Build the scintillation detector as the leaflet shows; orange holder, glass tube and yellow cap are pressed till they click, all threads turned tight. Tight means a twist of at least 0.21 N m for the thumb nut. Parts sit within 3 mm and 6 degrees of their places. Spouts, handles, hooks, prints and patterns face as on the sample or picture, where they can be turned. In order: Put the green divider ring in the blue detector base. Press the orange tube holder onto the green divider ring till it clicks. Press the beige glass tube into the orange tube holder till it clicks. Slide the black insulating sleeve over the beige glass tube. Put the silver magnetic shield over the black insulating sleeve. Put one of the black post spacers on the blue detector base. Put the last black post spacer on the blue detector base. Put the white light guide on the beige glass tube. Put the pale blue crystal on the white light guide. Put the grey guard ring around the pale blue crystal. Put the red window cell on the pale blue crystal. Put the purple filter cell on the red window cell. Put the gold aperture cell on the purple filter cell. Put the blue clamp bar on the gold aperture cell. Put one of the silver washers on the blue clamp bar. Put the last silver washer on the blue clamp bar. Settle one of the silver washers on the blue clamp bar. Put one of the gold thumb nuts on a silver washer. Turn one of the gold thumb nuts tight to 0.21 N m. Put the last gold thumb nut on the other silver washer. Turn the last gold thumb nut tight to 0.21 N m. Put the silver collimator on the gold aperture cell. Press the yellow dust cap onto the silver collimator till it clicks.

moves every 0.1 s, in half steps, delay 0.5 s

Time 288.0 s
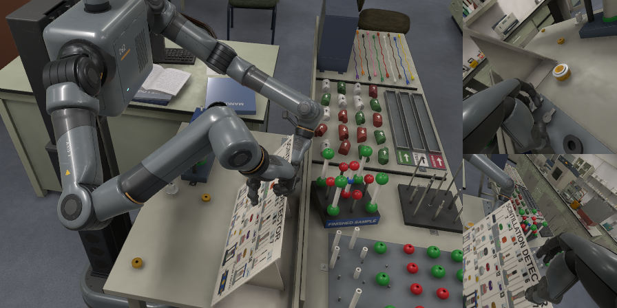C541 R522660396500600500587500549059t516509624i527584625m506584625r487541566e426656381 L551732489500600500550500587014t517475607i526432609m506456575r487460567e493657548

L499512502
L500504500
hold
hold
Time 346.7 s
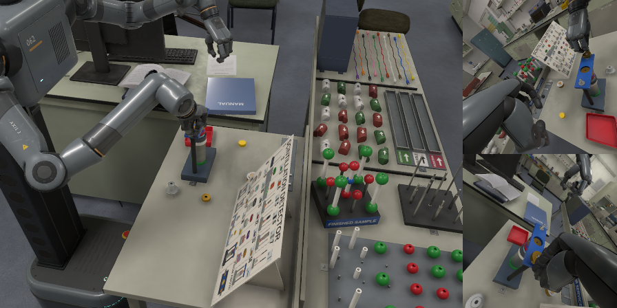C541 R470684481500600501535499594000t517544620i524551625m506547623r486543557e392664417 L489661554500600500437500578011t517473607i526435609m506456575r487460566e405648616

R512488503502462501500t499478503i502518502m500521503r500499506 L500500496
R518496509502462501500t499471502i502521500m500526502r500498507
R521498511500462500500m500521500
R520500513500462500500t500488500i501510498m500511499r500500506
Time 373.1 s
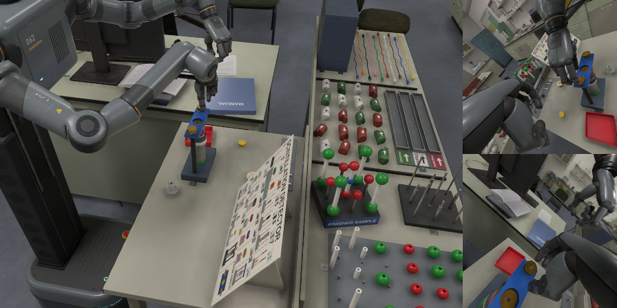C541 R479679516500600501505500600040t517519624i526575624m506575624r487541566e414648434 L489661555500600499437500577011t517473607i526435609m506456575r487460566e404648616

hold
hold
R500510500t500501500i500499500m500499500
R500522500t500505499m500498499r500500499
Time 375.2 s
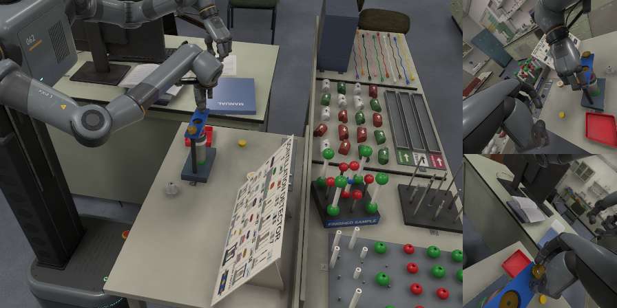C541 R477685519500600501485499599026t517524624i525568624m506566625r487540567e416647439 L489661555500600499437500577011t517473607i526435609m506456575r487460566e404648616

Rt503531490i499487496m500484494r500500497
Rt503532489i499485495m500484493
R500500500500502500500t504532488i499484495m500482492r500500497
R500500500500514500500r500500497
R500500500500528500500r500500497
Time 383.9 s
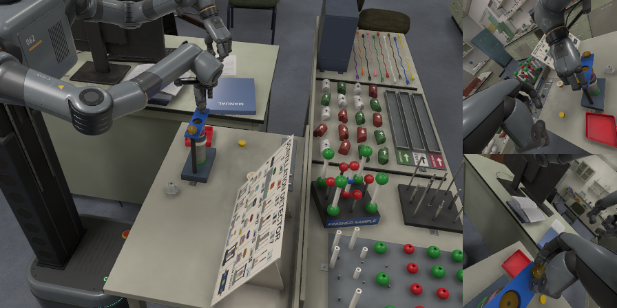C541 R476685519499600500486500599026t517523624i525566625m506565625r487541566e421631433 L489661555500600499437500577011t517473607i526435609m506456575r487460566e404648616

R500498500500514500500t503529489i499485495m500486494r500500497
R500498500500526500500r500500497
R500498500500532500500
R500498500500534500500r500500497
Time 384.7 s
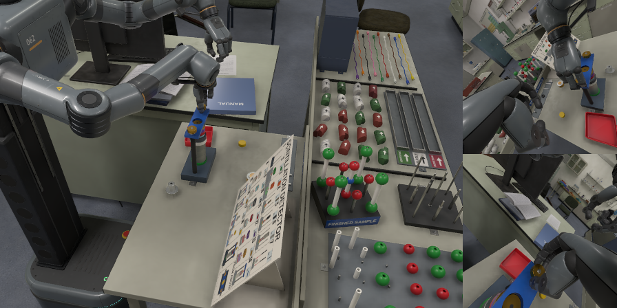C541 R477685519499600500498500600020t517527623i525564624m506563624r487541561e420631430 L489661555500600499437500577011t517473607i526435609m506456575r487460566e404648616

R502498501498534499500t503529490i499485495m500486494r500501498
R502498501498534499500t504533487i499483494m500484493r500501499
R502498501500534500500t505537484i499481493m500482491r500501499
R503500499500534500500t506541481i498480492m500480490e496504495
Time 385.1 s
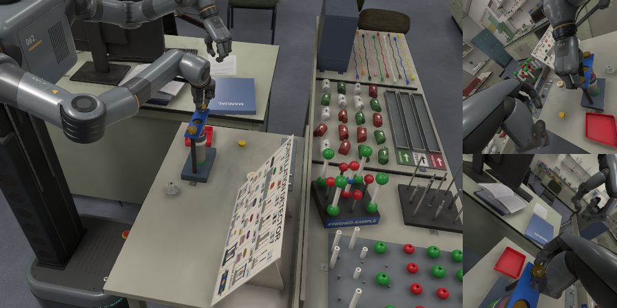C541 R476685519499600500523500597020t517527623i525564624m506563624r487541559e418631426 L489661555500600499437501577011t517473607i526435609m506456575r487460566e404648616

R503500499500534500500t507541481
R503498499500534500500
R503498499500534500500
R503500499500534500500
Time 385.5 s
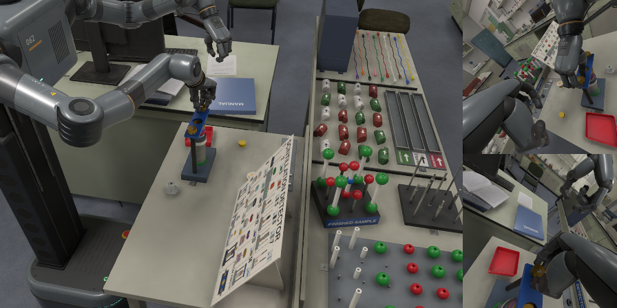C541 R476685519499600499547501588020t516527623i525563624m506563624r487542557e417632423 L489661555500600499437500577011t517473607i526435609m506456575r487460566e404648616

R503500499500534500500
R501498498498534499500
R501500498498534499500t507538483i498481493m500482491
R503500499500530500500t506534486i499483494m500483492
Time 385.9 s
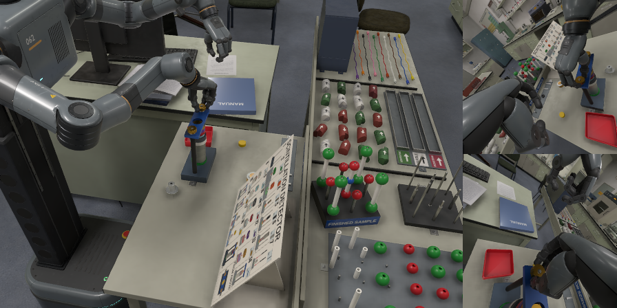C541 R477685519498600500567501574020t516527623i525563624m506563624r486543556e416634422 L489661555500600499437501577011t517473607i526435609m506456575r487460566e404648616

R501498498500520500500t506532488i499485495m500485494
Rt507536485i499483493m500483492
Rt507539482i498481492m500481490
Rt507541481i498480492m500480490
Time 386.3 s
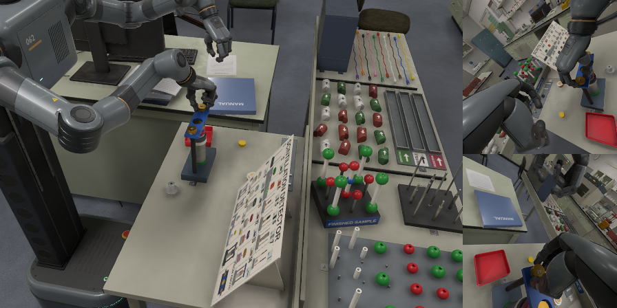C541 R477685519499600500584501555020t516527623i525563624m506563624r486543556e416637424 L489661555500600499437501577011t517473607i526435609m506456575r487460566e404648616

R501500498500502500500
R501500498500512500500e504496505
R501498498499524502500
R501500498499532502500
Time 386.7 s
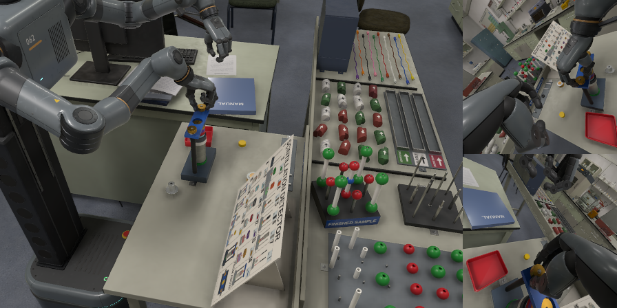C541 R477685519499600500589501545020t516527623i525563624m506563624r486543556e415639425 L489661555500600499437501577011t517473607i526435609m506456575r487460566e404648616

R501500498500534500500
R501498498500532500500
R501498498500532500500
R501500498500534500500
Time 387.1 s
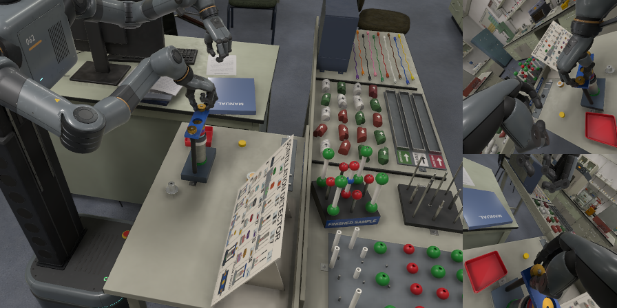C541 R477685519499600500592501539020t516527623i525563624m506563624r486543556e416639426 L489661555500600499437501577011t517473607i526435609m506456575r487460566e404648616

R501500498498534499500
R501498498498532499500
R499498497500532500500
R499500497500532500500e506500528
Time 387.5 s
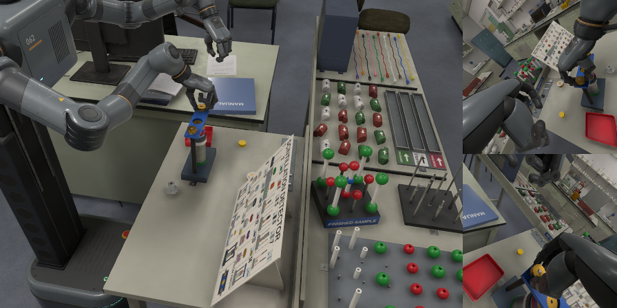C541 R477685519498600500599502516020t516527623i525563624m506563624r486543556e416641430 L489661555500600499437501577011t517473607i526435609m506456575r487460566e404648616

R499500497500534500500t510541481
R499498497500534500500
R499500497499532502500
R499500497499532502500e508492529
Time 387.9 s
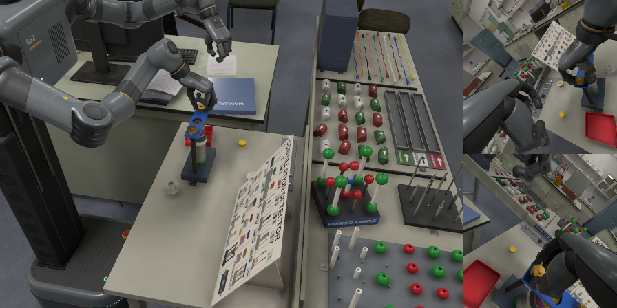C541 R477685519499600500600501492020t515527623i525563624m506563624r486543556e417643435 L489661555500600499437501577011t517473607i526435609m506456575r487460566e404648616

R499498497500532500500e512480522
R499498497500520500500
R499498497500508500500t512541480
hold
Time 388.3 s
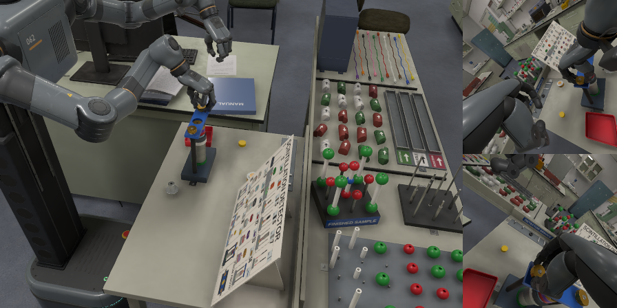C541 R477685519499600501595501469020t514527623i525563624m506563624r486543556e418644441 L489661555500600499437500577011t517473607i526435609m506456575r487460566e404648616

hold
Rt507523493i499490496m500489495
Rt499500500i500499500m500499500
Rt500499500i500501500m500501500
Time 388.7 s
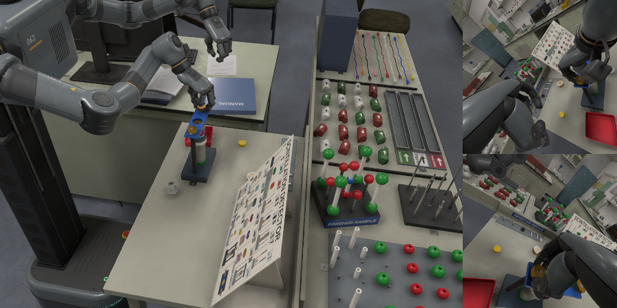C541 R477685519499600500589501454020t513527623i525562624m506563624r486543556e419642446 L489661555500600499437501577011t517473607i526435609m506456575r487460566e404648616

Rt500499500i500502500m500501500
R497500498t501500500i500502500m500502500
Rt500499500i500502500m500503500
Rt502494500i501509500m500508500r500499504
Rt503494500i501511500m500508500r500499505
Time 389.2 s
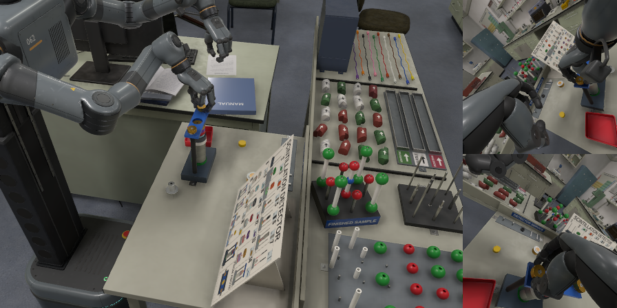C541 R477685519499600500588501453021t513526623i525563624m506564625r486543556e419642446 L489661555500600499437501577011t517473607i526435609m506456575r487460566e404648616

Rt503496500i501508500r500499505
Rt502500500i500502500r500499505
R500488500r500499505e506486499
R498468499r500499504e513466494
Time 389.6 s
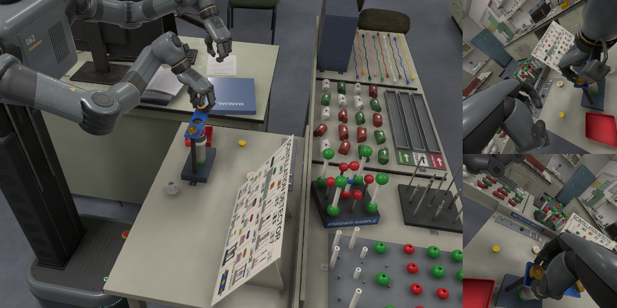C541 R477685518499600500588501453027t513523623i525566624m506566625r486543556e419642446 L489661555500600499437500577011t517473607i526435609m506456575r487460566e404648616

R482458488500496500500i500499500e510466473
R451464469500486500500r500500501e498486441
R431484453500480500500t501502500m500498500e484504421
R422508445500476500500t501511498i500496499m500494498r500500499
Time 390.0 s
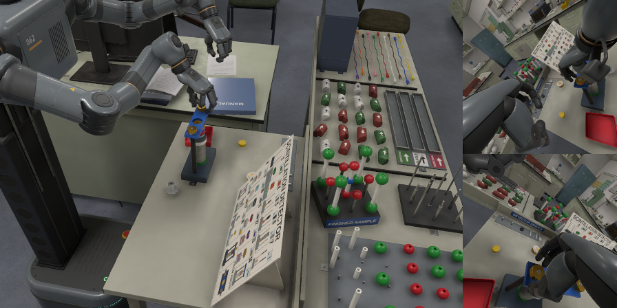C541 R477685518499600500588501453040t516518623i526576624m506574625r487541562e419642446 L489661555500600499437500577011t517473607i526435609m506456575r487460566e404648616

R423532443500474500500t500504500i500499500m500498499r500500501
R429550444500474500500t501511498i500494499m500495498r500500498
R442562443499474502500t500495501i500501501m500503501r500500501
R455570440499474502500e447506420
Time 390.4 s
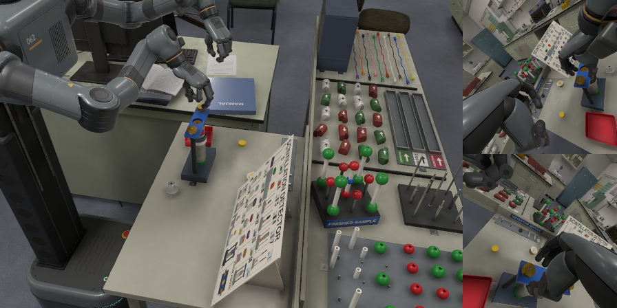C541 R472678516499600500590501457039t516519623i526574624m506574625r487540566e421636439 L489661555500600499437501577011t517473607i526435609m506456575r487460566e404648616

R471576438499474502500e445498424
R483578434500474500500e441494429
R494576432500472500500e442490434
R504574431500472500500e444488443
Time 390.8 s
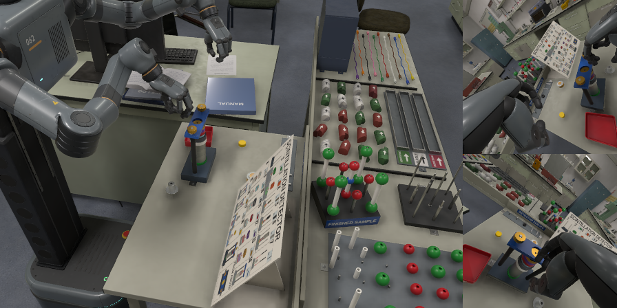C541 R456684504500600501597500474028t517526623i526572624m506570623r487540566e413640421 L489661555500600499437501577011t517473607i526435609m506456575r487460566e404648616

R513574432500472500500e451486454
R518572435500474500500
R516564446500480500500
R512552463500486500500
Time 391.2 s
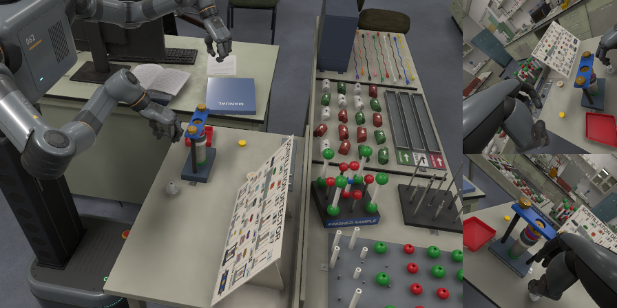C541 R449699491499600500600501493035t517521624i526573625m506573624r487540567e401641404 L489661555500600499437501577011t517473607i526435609m506456575r487460566e404648616

R506534480502492501500
R503516492
hold
hold
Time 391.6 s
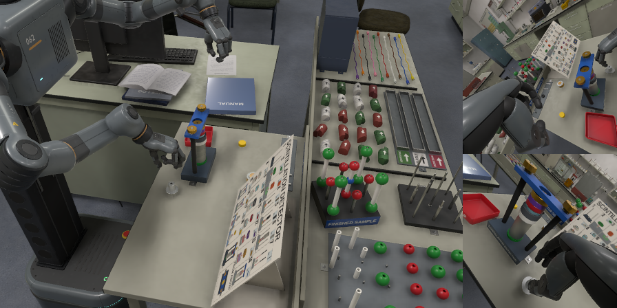C541 R451715476499600500599501514035t517521624i526573625m506573624r487540567e390638394 L489661555500600499437501577011t517473607i526435609m506456575r487460566e404648616

hold
R501506503498500499500
R501514506
R502522504
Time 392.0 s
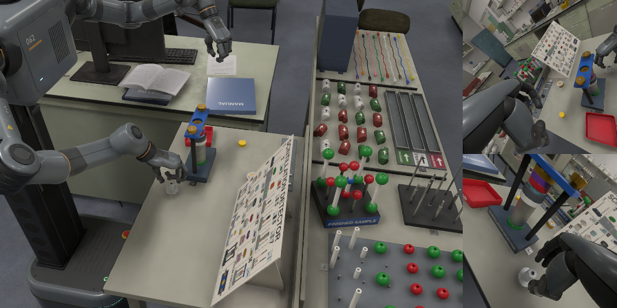C541 R453723471499600501598501521035t517521624i526573625m506573624r487540567e387639393 L489661555500600499437500577011t517473607i526435609m506456575r487460566e404648616

R502526501
R500526500
R498522499
R498514499
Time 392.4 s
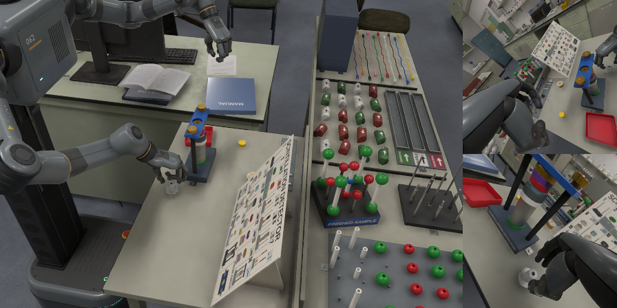C541 R453724471499600500598501521035t517521624i526573625m506573624r487540567e388639393 L489661555500600499437500577011t517473607i526435609m506456575r487460566e404648616

hold
hold
hold
Rt500505500i499494500m500495500
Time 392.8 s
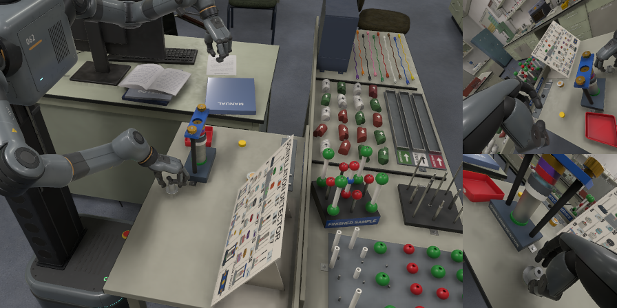C541 R453729472499600500598501521035t517521624i526573625m506573624r487540567e388643395 L489661555500600499437500577011t517473607i526435609m506456575r487460566e404648616

hold
Rt500505500i499494500m500495500
Rt500504500i499494500m500495500
Rt500504500i499494500m500495500
Rt500504500i499494500m500495500
Rt500504500i499493500m500495500
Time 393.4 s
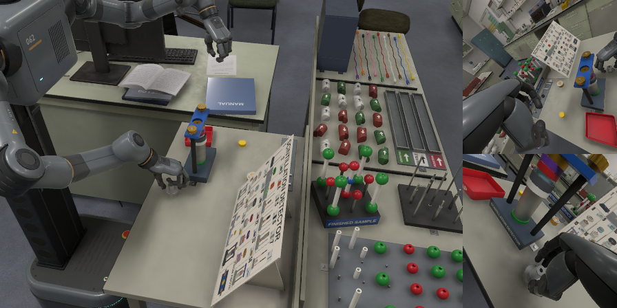C541 R453731471499600500598501521034t517522624i526572625m506572625r487540567e387644395 L489661555500600499437500577011t517473607i526435609m506456575r487460566e404648616

Rt500499500i500498499m500495500
Rm500495500
Rt500503500i500496499m500499500
Rt501509498i499494499m500499499r500500499
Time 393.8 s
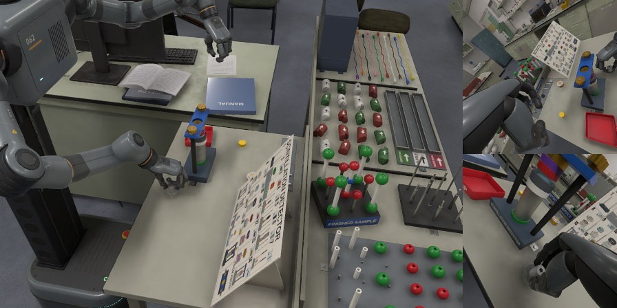C541 R453730471499600500598501521020t517527624i525563625m506565625r487540567e387644395 L489661555500600499437500577011t517473607i526435609m506456575r487460566e404648616

Rt501514497i499492499m500498498r500500497
R499488502m500497498e507488497
R498466506m500496498r500500497
R495440523i499492497r500500497
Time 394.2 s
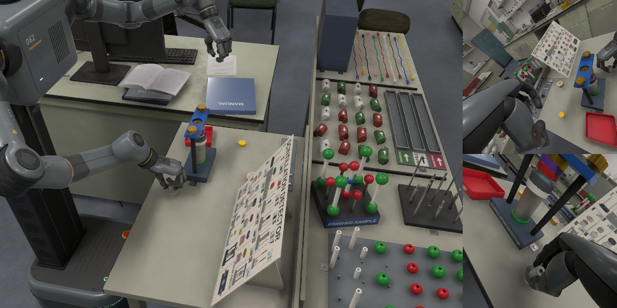C541 R453730471499600500598501521017t517527624i525561625m506560625r487540567e387644395 L489661555500600499437500577011t517473607i526435609m506456575r487460566e404648616

R487422542r500500497
R482416557t502513497i499492497m500495498r500500497e528478508
R483416567500502500500t502514496i499491497m500494498r500500497e537482519
R488414571t502515496e545482527
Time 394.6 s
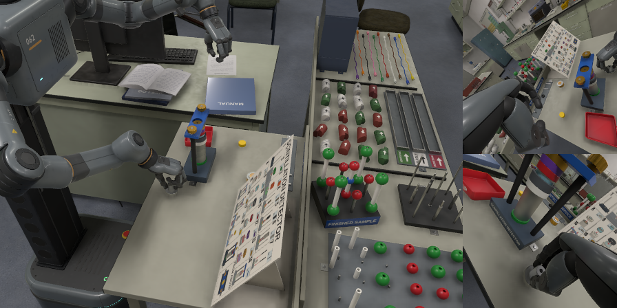C541 R453730471499600500598501521015t516529624i525560626m506560624r487540564e388643395 L489661555500600499437500577011t517473607i526435609m506456575r487460566e404648616

R496410569r500501497
R507410559
R522406550
R537408543t503515496r500501499e546458532
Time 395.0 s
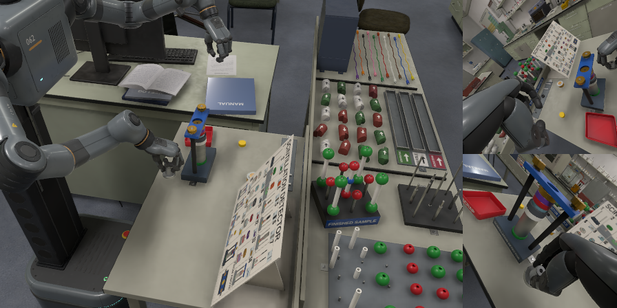C541 R451715479499600500598501521014t516529624i525559625m506560624r487540561e391638395 L489661555500600500437500577011t517473607i526435609m506456575r487460566e404648616

R553412536e545452534
R570428528500498500500
R586452522
R578484515
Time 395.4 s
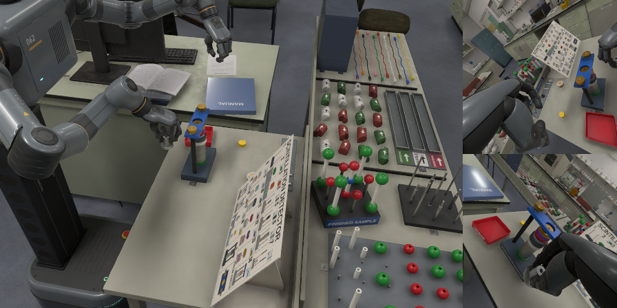C541 R450696493499600500598501520014t516529624i525559625m506560625r487541557e401634401 L489661555500600500437500577011t517473607i526435609m506456575r487460566e404648616

R557512508
R531522503
R510514499
hold
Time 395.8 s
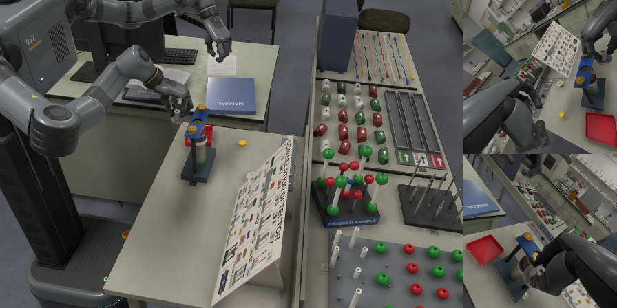C541 R461678501499600500598501520014t517529624i525559625m506560624r487542557e410626408 L489661555500600500437500577011t517473607i526435609m506456575r487460566e404648616

R498500499
hold
R500502500501498498500
R500508500507498497500
